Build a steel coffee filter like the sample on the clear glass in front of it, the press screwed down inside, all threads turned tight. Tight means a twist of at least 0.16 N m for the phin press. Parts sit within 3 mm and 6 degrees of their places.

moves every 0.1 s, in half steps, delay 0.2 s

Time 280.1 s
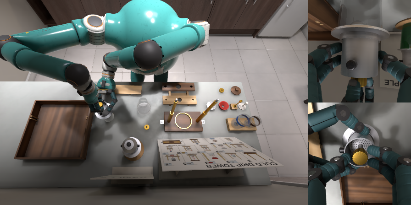C565 R440661323500600500518500402025t500479645i512520647m488520646e371607354 L438673325480550416597500477051t500535645i512466646m488467646e496596339

R499500498501394502500e501504497
R499500498501394502500
R499498498500394500500
R499500498503394501500
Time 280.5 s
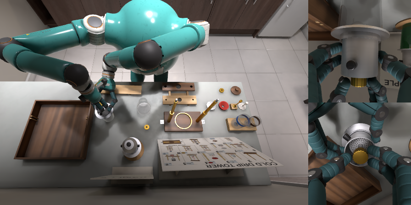C565 R439661323500600500577500436025t500478645i512520647m488521646e370609353 L438673325480550416597500477051t500535645i512466646m488467646e496596339

R499500498503396501500
R499500498500394500500e499502498
R501500497500394500500
R501498497501394502500
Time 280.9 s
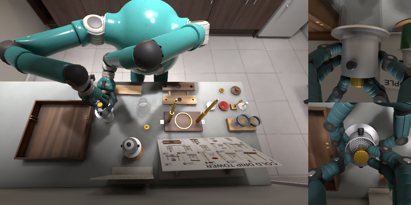C565 R439661323500600500598500518025t500478645i512520647m488521646e371611353 L438673325480550416597500477051t500535645i512466646m488467646e496596339

R501498497501394502500
R502500499502402499500t500504500i500496500m500496500
R502500499502438499500i500499500
R500500500t500504500m500495500
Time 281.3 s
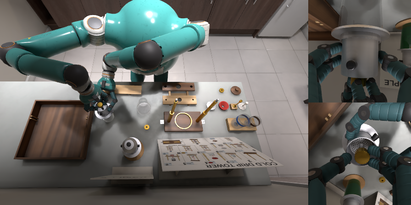C565 R439661322500600500556500583025t500479645i512521647m488521646e371613352 L438673325480550416597500477051t500535645i512466646m488467646e496596339

Rt500501500i500499500m500499500
Rt500503499i500495499m500497499
Rt500507497i500492498m500494498
R498500501500506500500t500505498i500494498m500496498
R498500501498542501500t500506498i500494498m500495498e497492504
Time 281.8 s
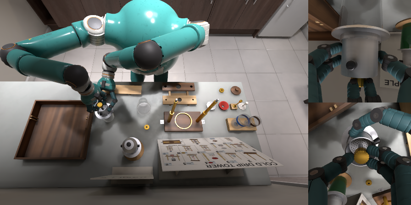C565 R439661322500600501540499591019t500482645i512519647m488518647e371614351 L438673325480550416597500477051t500535645i512466646m488467646e496596339

R498500501498584501500t500507498i500493498m500494498
R498500501500602500500t500508497m500493498
R498500501499606498500i500493498e499484507
R499500503497606499500t500507497
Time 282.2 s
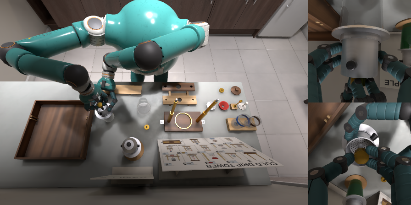C565 R439661323500600500574500568016t500484645i512517646m488517646e371613352 L438673325480550416597500477051t500535645i512466646m488467646e496596339

R499500503498606501500
R501502502500606500500
R501500502500606500500
R501500502499606498500e501486506
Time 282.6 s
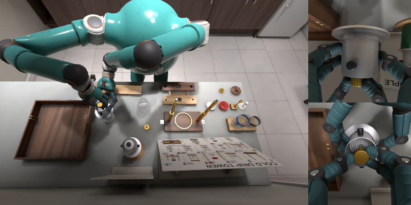C565 R439661323500600500600500495016t500484645i512517646m488517646e370610353 L438673325480550416597500477051t500535645i512466646m488467646e496596339

R501500502497606499500
R503500501498606501500
R503500501500606500500
R503500501499606498500
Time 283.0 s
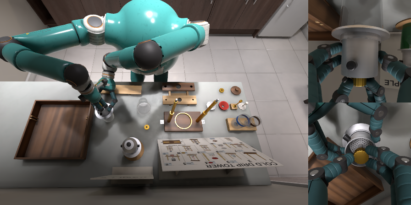C565 R439661323500600500567500426016t500483645i512517646m488516646e370608354 L438673325480550416597500477051t500535645i512466646m488467646e496596339

R503500501499606498500e502486504
R503500501500606500500
R504500498500606500500
R504500498500606500500
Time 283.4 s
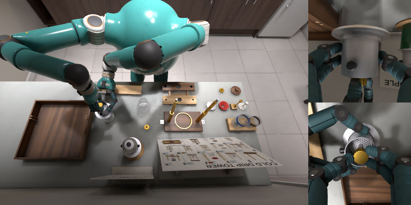C565 R439661323500600500495500400016t500483645i512517646m488516646e371606354 L438673325480550416597500477051t500535645i512466646m488467646e496596339

R502500499498606501500
R501500497498606501500t500509496
R501500497497606499500t500511496i500492497m500493498e500488504
R501500497499606498500
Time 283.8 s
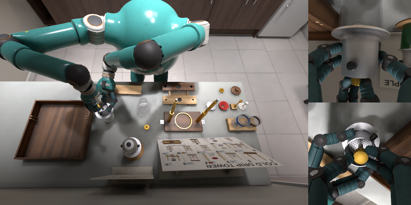C565 R440661323500600500425500433016t500483645i512517646m488516646e371605354 L438673325480550416597501477051t500535645i512466646m488467646e496596339

R501498497499600498500i500491497m500492497
R501498497500564500500t500512495i500490497m500491497
hold
R500500500
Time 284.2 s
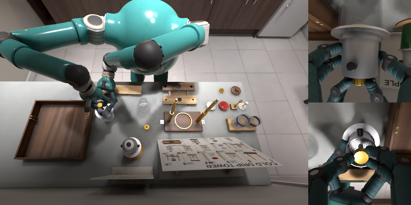C565 R440661323501600500400501501016t500484645i512517646m488516646e372603354 L438673325480550416597500477051t500535645i512466646m488467646e496596339

hold
Rt500509497i500492498m500493498 Lt500484497i500514497m500513497
Rt500503499i500497499m500498499 Lt500477494i500519495m500518495
Rt500499500i500501500m500501500 Lt500476494i500520495m500519495
Rt500498500i500502500m500502500 Lt500475494m500519495
Rt500498500i500503500m500503500
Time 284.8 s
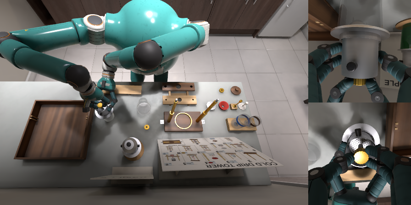C565 R440661323500600500400500504016t500484645i512517647m488516646e372603354 L438673325480550416597500477051t500535645i512466646m488467646e496596339

Rm500502500
hold
hold
R500500500500494500500
